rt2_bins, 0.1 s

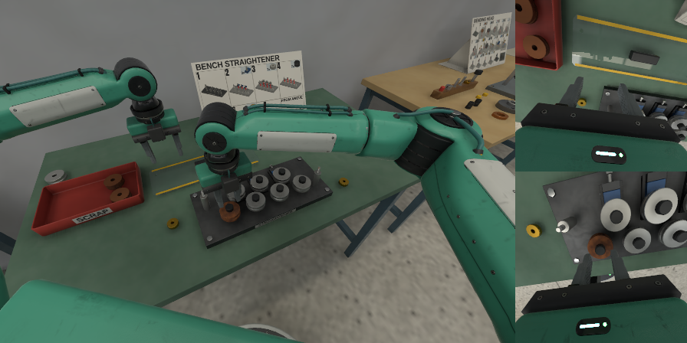R 426 147 103, 0 1 -100, 59 -81 -1, 34. L 520 353 133, -1 -1 -100, 60 -80 0, 62. Camera 134 18 526, 68 13 -72, 19 -98 0

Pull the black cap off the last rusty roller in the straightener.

0 128 128 127 128 128 128 177 128 128 128 128 128 128 111
